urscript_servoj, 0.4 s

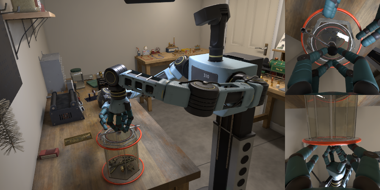R joints 49 30 -41 79 -60 64 22, 553 -18 205, 4 98 -20, -100 4 0, 74, tips 18 -45 132, 19 45 131, -19 46 131, -19 -47 131. L joints 100 16 -86 67 -84 100 -97, 544 64 219, 0 0 -100, -85 -52 0, 18, tips 19 17 130, 19 -18 130, -19 -5 130, -19 4 130. Torso joints 750. Base. Camera 698 756 642, -31 -87 -38, -93 36 -6
servoj([0.8618, 0.5256, -0.7222, 1.3751, -1.0469, 1.1172, 0.3799]) # right
rq_move(87) # right
set_thumb([0.018, -0.045, 0.132]) # right
set_index([0.019, 0.045, 0.131]) # right
set_middle([-0.019, 0.046, 0.131]) # right
set_ring([-0.019, -0.047, 0.131]) # right
servoj([1.7374, 0.2767, -1.4996, 1.1735, -1.4704, 1.7383, -1.6855]) # left
rq_move(213) # left
set_thumb([0.019, 0.017, 0.130]) # left
set_index([0.019, -0.018, 0.130]) # left
set_middle([-0.019, -0.005, 0.130]) # left
set_ring([-0.019, 0.004, 0.130]) # left
set_torso([0.750])
set_base([0.000, 0.000, 0.0000])

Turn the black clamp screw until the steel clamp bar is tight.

servoj([0.8613, 0.5209, -0.7278, 1.3643, -1.0556, 1.1182, 0.3684]) # right
rq_move(77) # right
set_thumb([0.019, -0.047, 0.131]) # right
set_index([0.019, 0.047, 0.131]) # right
servoj([1.7339, 0.2647, -1.4956, 1.1406, -1.4779, 1.7416, -1.9195]) # left
rq_move(247) # left
set_thumb([0.018, -0.009, 0.116]) # left
set_index([0.019, 0.021, 0.106]) # left
set_middle([-0.019, 0.031, 0.100]) # left
set_ring([-0.019, -0.032, 0.100]) # left
set_base([0.000, 0.000, 0.0004])
